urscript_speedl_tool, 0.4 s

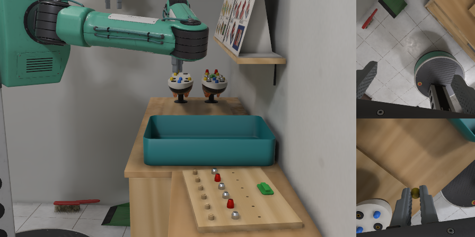R -3 215 1582, 0 100 -1, -63 -1 -78, 13. L -298 -6 2098, 0 100 0, 55 0 -84, 110. Base. Camera 431, 0 24 97, 100 0 0

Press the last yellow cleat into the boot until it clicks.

speedl(in_tool([-0.152, -0.242, 0.001, 0.00, 0.00, 0.03]), a=5) # right
rq_move(255) # right
speedl(in_tool([0.000, -0.001, 0.000, 0.00, 0.00, 0.00]), a=5) # left
rq_move(0) # left
set_base([0.000, 0.000, 0.000])
